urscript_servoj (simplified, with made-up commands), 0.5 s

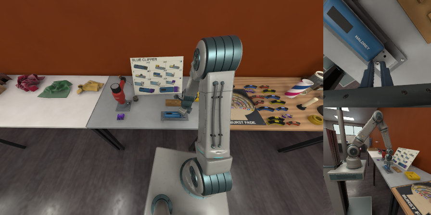R joints -18 33 -8 127 12 21 119, 448 73 40, 0 0 -100, 87 -49 0, 12. Torso joints 548. Base. Camera -4 163 730, 58 9 -81, 16 -99 0
servoj([-0.3089, 0.5733, -0.1417, 2.2156, 0.2095, 0.3627, 2.0720])
rq_move(227)
set_torso([0.548])
set_base([0.000, 0.000, 0.0000])

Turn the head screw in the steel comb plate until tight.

servoj([-0.0496, 0.5827, 0.1560, 2.1939, -0.2378, 0.3747, 1.2611])
set_base([0.000, 0.000, -0.0005])
